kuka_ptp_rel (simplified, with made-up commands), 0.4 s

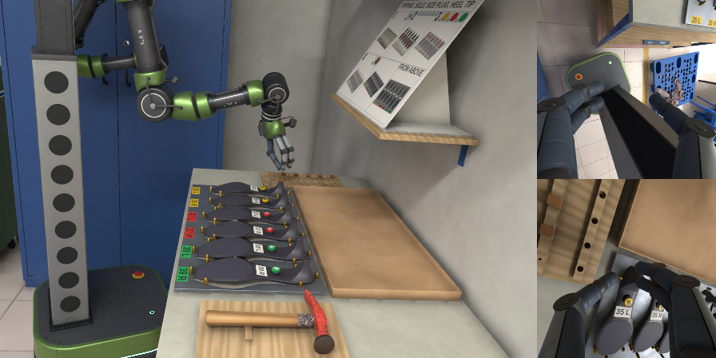R joints 22 4 104 22 -108 63, 493 -380 890, 22 -33 -92, 9 -93 36, 22, tips 0 -20 146, 12 19 146, -12 19 146. L joints -15 -35 138 65 -99 90, 197 27 962, -3 -42 -91, -43 -81 39, 58, tips 0 39 146, 12 -37 147, -12 -37 147. Torso joints 684. Base. Camera -158 -1576 1321, 43 84 -33, 90 -42 9

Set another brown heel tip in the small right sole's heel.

R: PTP_REL {A1 -5.25, A2 -1.72, A3 1.02, A4 -10.27, A5 -0.63, A6 -18.69}
R: GRIP(22.1)
L: GRIP(58.3)
